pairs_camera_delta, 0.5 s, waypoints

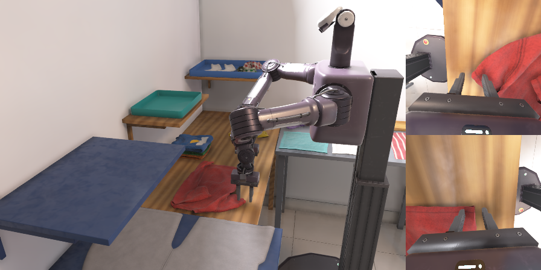R 218 157 1713, 3 92 38, 94 10 -32, 40. L 177 266 1456, 3 92 38, -95 -9 29, 40. Base. Camera 1624, -3 -92 -39

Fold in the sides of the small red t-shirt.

R: position x=+0 y=+11 z=+2 rotation rx=+0.1 ry=-0.2 rz=+0.1 | L: position x=+0 y=+12 z=+6 rotation rx=+0.4 ry=-0.4 rz=-0.4 | base forward=+0 left=+0 turn_left=+0.0
